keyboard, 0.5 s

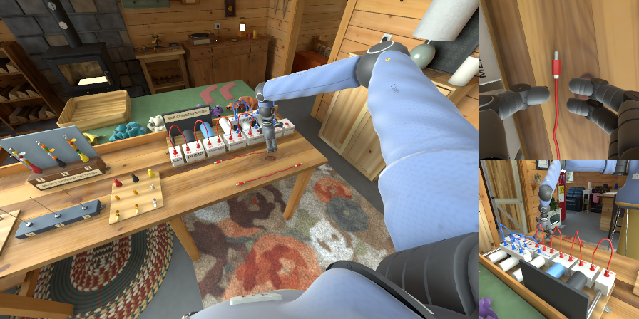R 186 716 807, 19 98 4, 15 1 -99, 23, tips 0 -24 158, 15 22 160, -15 22 160. Base. Head -16 46. Camera 760, 0 71 70, 100 0 0

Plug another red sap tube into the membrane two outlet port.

> d10 f19 w5
